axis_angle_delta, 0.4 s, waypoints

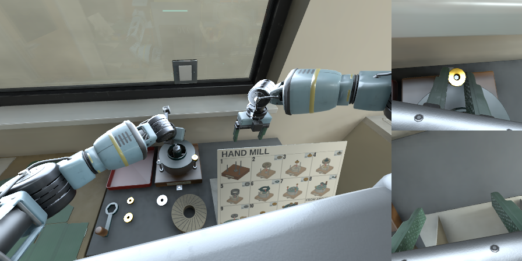R 485 -320 961, -2 -1 -100, -12 -99 1, 97. L 594 -30 922, 55 -24 -80, -40 -92 0, 23. Base. Head -12 45. Camera 107 -16 1434, 69 -15 -71, -21 -98 0

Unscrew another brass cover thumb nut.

right position: 0.0 -0.1 0.0
left position: -0.2 -0.3 -0.1; rotation: -0.01 0.01 1.00 38.5; gripper: 1.3
base: 0.0 0.0 0.0
head: 0.1 0.0
